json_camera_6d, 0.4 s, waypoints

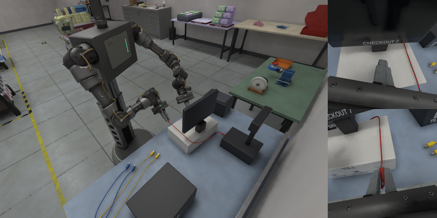R 23 71 1043, 54 84 7, -73 50 -46, 11. L 176 13 993, 35 93 -12, -93 33 -18, 0. Base. Camera 871, -6 -74 -67
{"right": {"position": [0.023, 0.071, 1.043], "rotation": [0.418, -0.195, -0.887, -0.733, 0.504, -0.456], "gripper": 0.011}, "left": {"position": [0.176, 0.013, 0.993], "rotation": [0.130, -0.179, -0.975, -0.926, 0.329, -0.183], "gripper": 0.000}, "base": [0.000, 0.000, 0.000]}

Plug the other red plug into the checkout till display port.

{"right": {"position": [0.040, 0.107, 1.091], "rotation": [0.406, -0.161, -0.899, -0.780, 0.453, -0.433], "gripper": 0.000}, "left": {"position": [0.190, 0.054, 1.037], "rotation": [0.242, -0.188, -0.952, -0.898, 0.328, -0.293], "gripper": 0.000}, "base": [0.000, 0.000, 0.000]}
